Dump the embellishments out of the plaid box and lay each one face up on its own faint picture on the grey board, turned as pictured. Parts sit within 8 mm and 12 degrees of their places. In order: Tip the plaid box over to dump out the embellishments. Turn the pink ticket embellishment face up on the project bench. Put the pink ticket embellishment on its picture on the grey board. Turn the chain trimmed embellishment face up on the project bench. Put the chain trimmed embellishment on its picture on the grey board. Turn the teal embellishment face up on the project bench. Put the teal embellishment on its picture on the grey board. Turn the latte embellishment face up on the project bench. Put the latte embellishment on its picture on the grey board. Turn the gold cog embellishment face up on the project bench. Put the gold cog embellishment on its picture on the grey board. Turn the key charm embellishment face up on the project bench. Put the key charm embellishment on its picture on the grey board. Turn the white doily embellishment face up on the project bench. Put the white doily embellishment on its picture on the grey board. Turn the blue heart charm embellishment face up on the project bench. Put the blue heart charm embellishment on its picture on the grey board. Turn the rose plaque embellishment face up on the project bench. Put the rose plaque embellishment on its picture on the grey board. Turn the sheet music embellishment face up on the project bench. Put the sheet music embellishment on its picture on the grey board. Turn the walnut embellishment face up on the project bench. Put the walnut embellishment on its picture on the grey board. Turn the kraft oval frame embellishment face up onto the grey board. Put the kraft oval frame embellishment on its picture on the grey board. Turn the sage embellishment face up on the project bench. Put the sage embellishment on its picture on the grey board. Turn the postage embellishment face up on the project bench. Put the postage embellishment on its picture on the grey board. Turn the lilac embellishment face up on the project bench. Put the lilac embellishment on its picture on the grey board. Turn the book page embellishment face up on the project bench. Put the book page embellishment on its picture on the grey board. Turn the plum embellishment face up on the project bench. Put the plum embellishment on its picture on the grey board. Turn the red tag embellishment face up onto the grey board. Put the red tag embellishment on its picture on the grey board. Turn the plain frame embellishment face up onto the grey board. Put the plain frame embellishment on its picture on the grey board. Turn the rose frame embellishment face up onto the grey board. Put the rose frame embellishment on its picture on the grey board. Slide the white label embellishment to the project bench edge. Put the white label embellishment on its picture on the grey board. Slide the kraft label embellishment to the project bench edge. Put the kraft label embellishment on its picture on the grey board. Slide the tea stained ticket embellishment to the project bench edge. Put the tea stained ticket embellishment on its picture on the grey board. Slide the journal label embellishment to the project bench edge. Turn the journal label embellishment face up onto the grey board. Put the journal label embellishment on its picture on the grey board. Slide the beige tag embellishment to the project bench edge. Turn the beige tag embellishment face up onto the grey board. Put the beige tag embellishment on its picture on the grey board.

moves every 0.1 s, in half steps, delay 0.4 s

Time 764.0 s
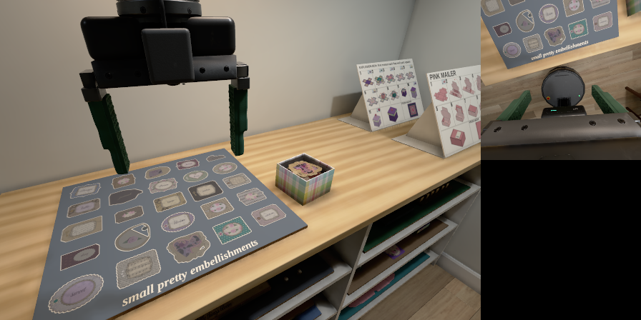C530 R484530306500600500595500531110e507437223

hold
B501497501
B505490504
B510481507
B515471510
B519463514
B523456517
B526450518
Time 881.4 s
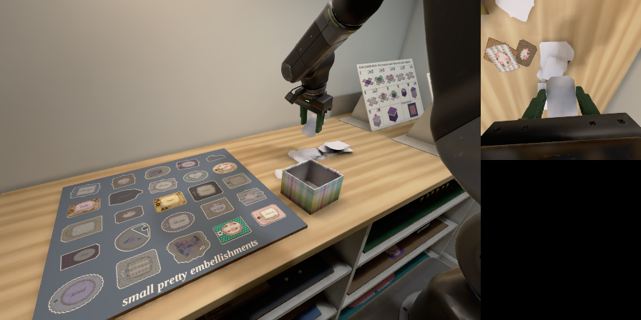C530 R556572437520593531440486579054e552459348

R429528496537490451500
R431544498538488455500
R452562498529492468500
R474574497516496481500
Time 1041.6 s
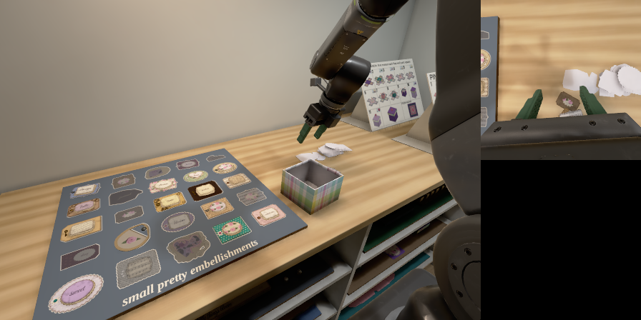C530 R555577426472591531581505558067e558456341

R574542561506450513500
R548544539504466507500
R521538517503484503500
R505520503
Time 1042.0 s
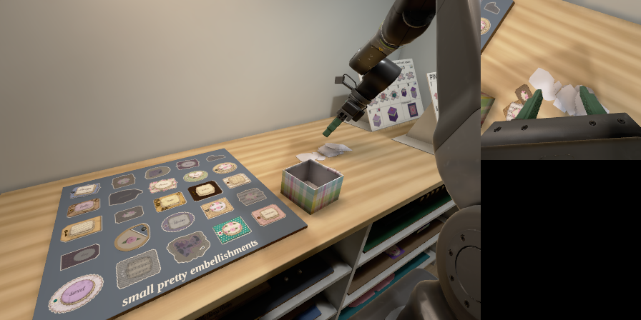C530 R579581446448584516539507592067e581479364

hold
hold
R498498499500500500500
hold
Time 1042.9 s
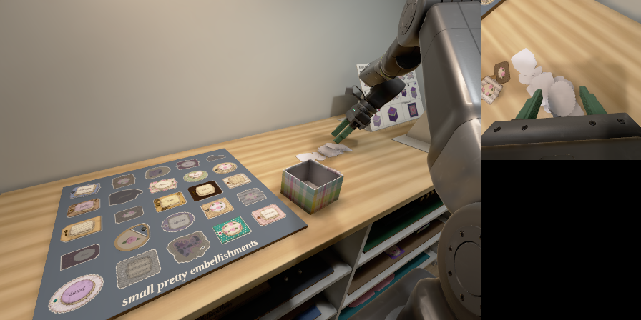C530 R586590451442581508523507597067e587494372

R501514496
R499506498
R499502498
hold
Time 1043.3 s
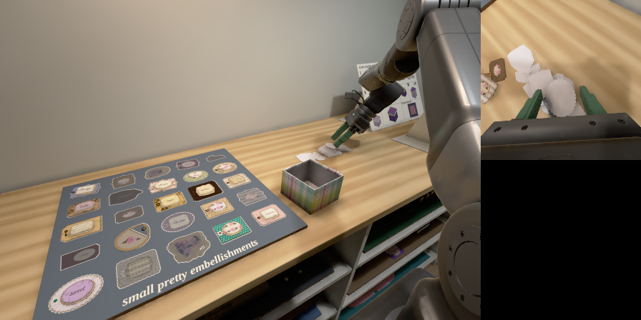C530 R586594451442581508523507597067e587497373

hold
hold
hold
hold
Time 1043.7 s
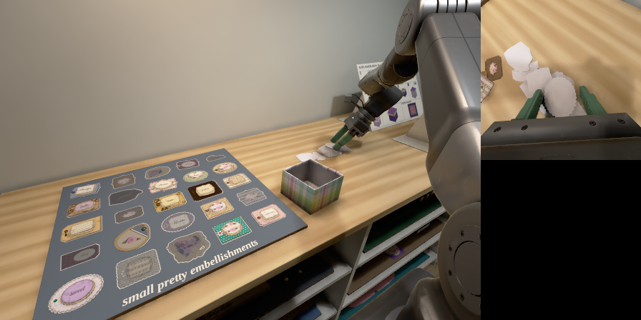C530 R586597451442581508523507597067e588498374

R497496497
hold
R497498497
hold
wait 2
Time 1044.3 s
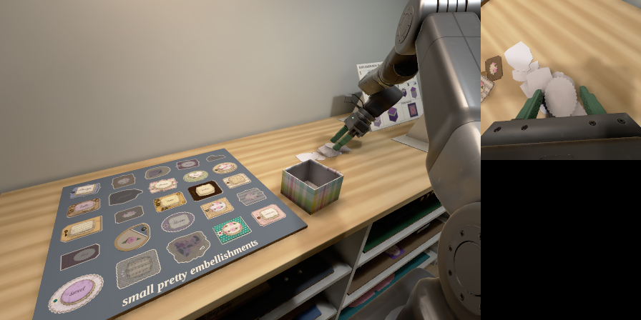C530 R586597451442581508523507597067e588498374

R499498498500500500497
hold
hold
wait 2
R499498498500500500497
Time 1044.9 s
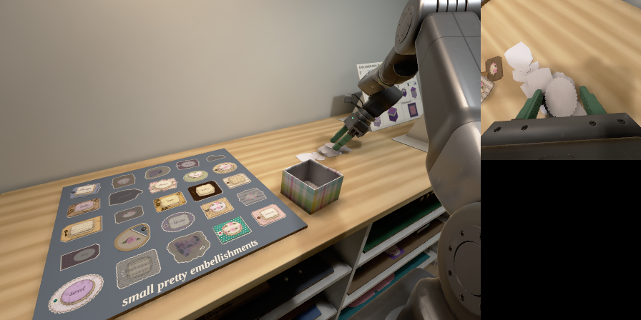C530 R586597451442581508523507597067e588498374

hold
R499498496500500500497
hold
R499496498500500500497
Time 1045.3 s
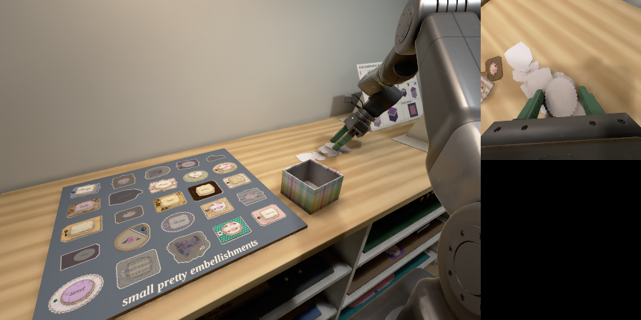C530 R586597451442581508523507597061e588498374

hold
hold
R499494496
R499484496
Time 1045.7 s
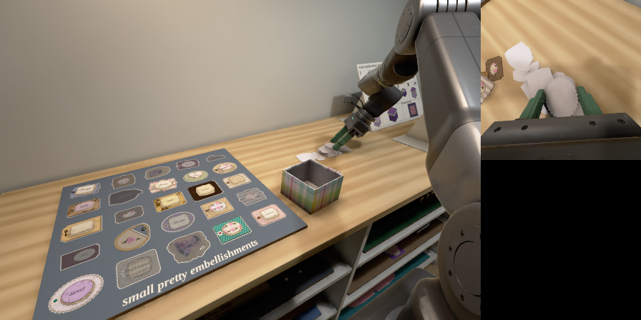C530 R586597451442581508523507597059e588498374

R499476498
R499474498
R499476498
hold
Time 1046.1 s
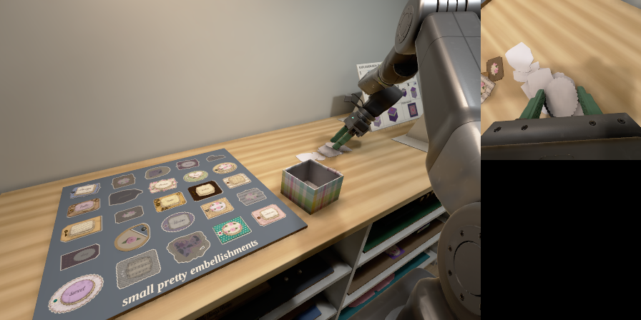C530 R586595451442581508523507597059e587497374

hold
hold
hold
R497482495501498496500
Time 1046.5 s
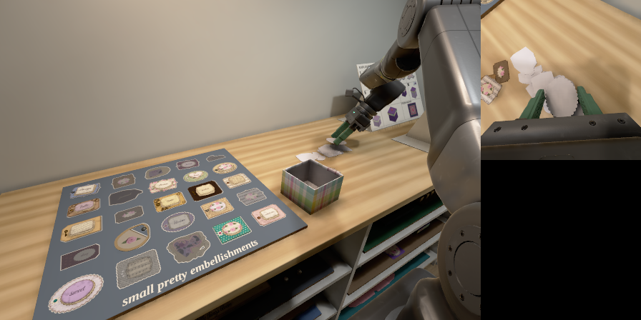C530 R586591451442581508523507597059e587495372

R489466490499494490500
R472458479497486472500
R456458468494478454500
R447466463496474445500
R446478461497472443500
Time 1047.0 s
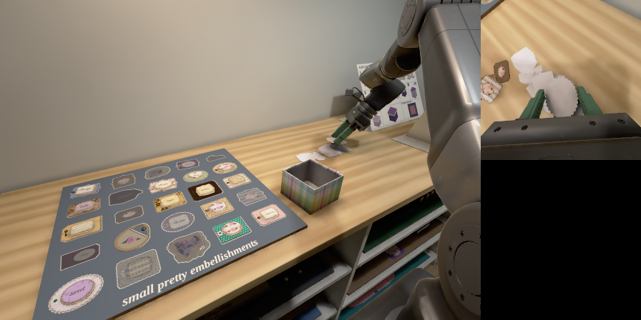C530 R586590451443582507522507597059e587494372

R448486460499472440500
R446492461502472439500
R445496459505472441500
R445496459507474442500
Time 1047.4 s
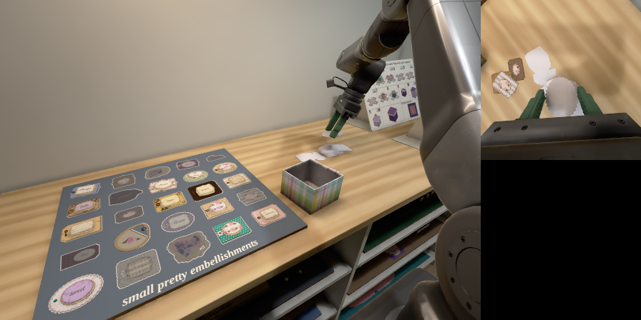C530 R577582445469595498510505599059e572482367

R446496461512474443500
R446498461514474443500
R446500461516474444500
R448502460519474445500
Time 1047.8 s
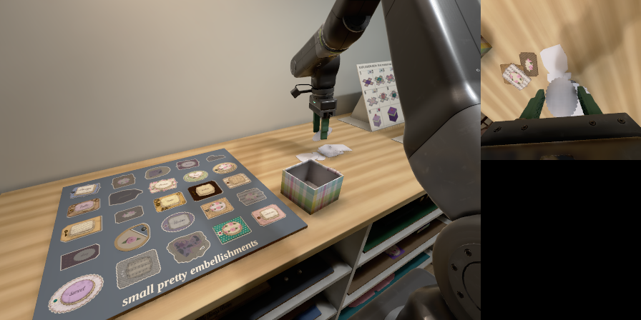C530 R564580435520598499488504599059e547472358

R448504460520474445500
R448506462525474446500
R447512464528474449500
R449520464527476453500
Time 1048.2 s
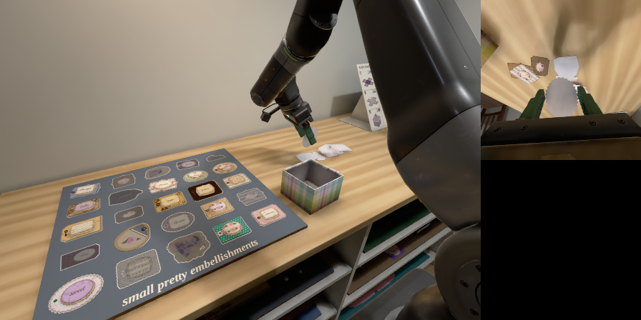C530 R552580427558580517470502595059e530471352

R461538471523480463500
R473552478518486473500
R484544488509494487500
R492526494503498497516
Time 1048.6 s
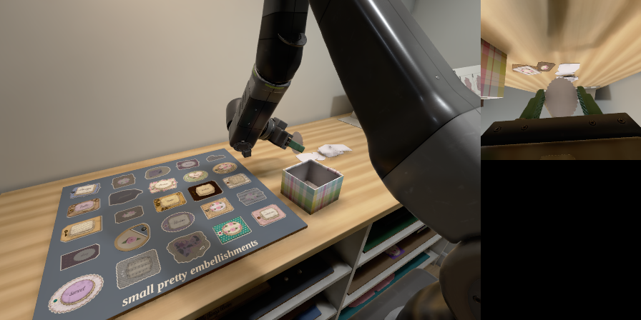C530 R540583418578546543452501588059e514480351

R499510496
hold
hold
R501498498499502502500
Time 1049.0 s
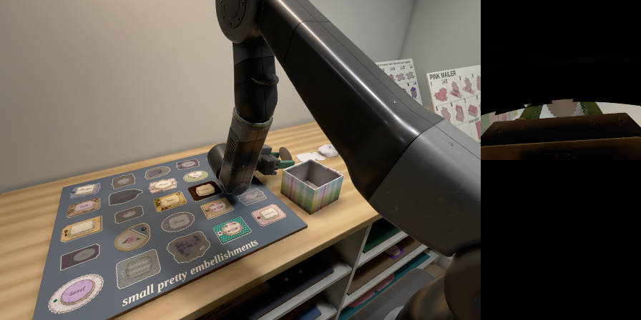C530 R534592414580528553444500583059e506492354

R501490498491502513500
R499484498482500527497
R497486497473500540496
R494494493467500548500
